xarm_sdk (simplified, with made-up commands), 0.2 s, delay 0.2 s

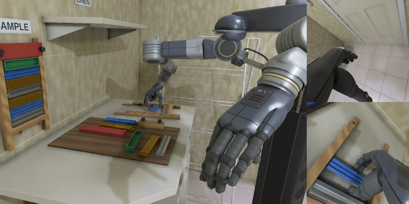R 149 -625 32, -14 12 -98, 77 -61 -18, 44, tips 15 17 124, 24 76 126, 6 76 125, -10 41 60, -22 41 53. L 522 217 221, 0 0 -100, -100 0 0, 96, tips 15 12 123, 21 -106 124, 4 -106 125, -13 -107 122, -28 -104 102. Base. Camera 817 430 426, -51 -81 -28, -85 52 4
right.set_servo_cartesian([149.0, -625.5, 32.2, -169.3, -0.6, 51.6])
right.set_gripper_position(386)
right.move_thumb(14.7, 17.1, 124.4)
right.move_index(23.6, 75.9, 125.6)
right.move_middle(6.3, 75.6, 125.3)
right.move_ring(-10.1, 41.1, 60.1)
right.move_little(-22.0, 40.8, 53.4)
left.set_servo_cartesian([522.1, 217.2, 220.7, 179.8, 0.0, -90.0])
left.set_gripper_position(850)
left.move_thumb(15.1, 12.0, 123.1)
left.move_index(21.1, -105.7, 124.2)
left.move_middle(4.0, -106.2, 125.3)
left.move_ring(-12.5, -106.9, 121.5)
left.move_little(-28.1, -104.4, 102.2)
base.move(0.0, 0.0, 0.0)

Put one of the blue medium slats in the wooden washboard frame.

right.set_servo_cartesian([128.7, -609.7, 33.9, -166.9, -0.4, 51.5])
right.set_gripper_position(396)
right.move_thumb(14.8, 16.4, 124.4)
right.move_index(23.6, 76.6, 125.6)
right.move_middle(6.2, 76.2, 125.3)
right.move_ring(-10.1, 41.1, 62.7)
right.move_little(-21.1, 38.8, 58.0)
left.set_servo_cartesian([521.7, 217.2, 221.1, 179.9, 0.0, -90.0])
base.move(-0.2, 0.0, 0.0)
